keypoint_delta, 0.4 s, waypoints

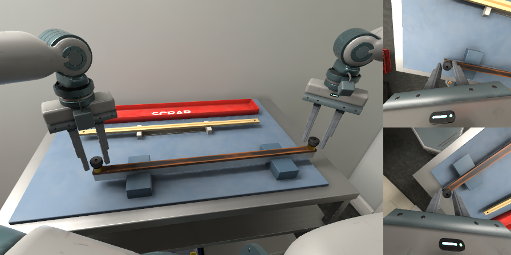R 364 383 497, 0 100 0, -83 0 56, 35. L -218 383 391, 0 100 0, 86 0 50, 35. Base. Camera 479, 2 58 82, 100 -3 0

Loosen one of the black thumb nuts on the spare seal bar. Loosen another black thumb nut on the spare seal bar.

R500500500463500476536500523 L500501500506499457496499544 B500500500
